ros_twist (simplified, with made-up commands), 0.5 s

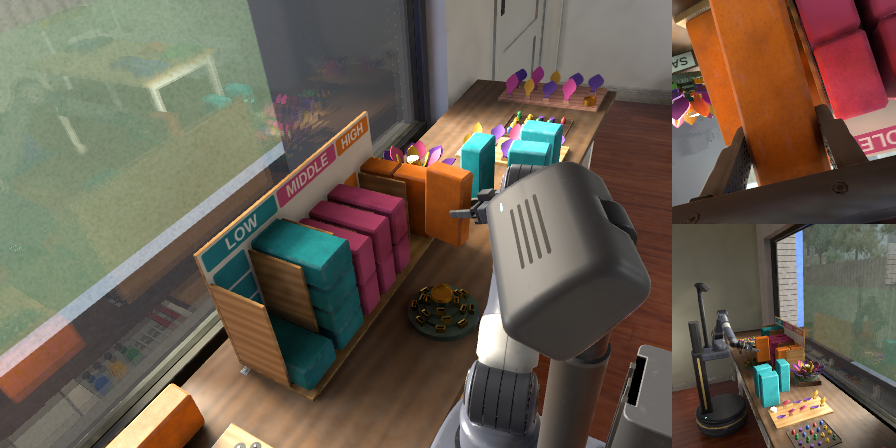R 361 -549 230, 91 -12 -39, 15 99 5, 54. Base. Camera -92 531 1094, 52 -61 -60, -82 -54 -16

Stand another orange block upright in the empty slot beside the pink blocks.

twist: {linear: {x: 0.144, y: -0.035, z: -0.123}, angular: {x: -0.07, y: 0.06, z: 0.26}}
gripper: {position: 0.052}
cmd_vel: {linear: {x: 0.000, y: 0.000}, angular: {z: 0.000}}
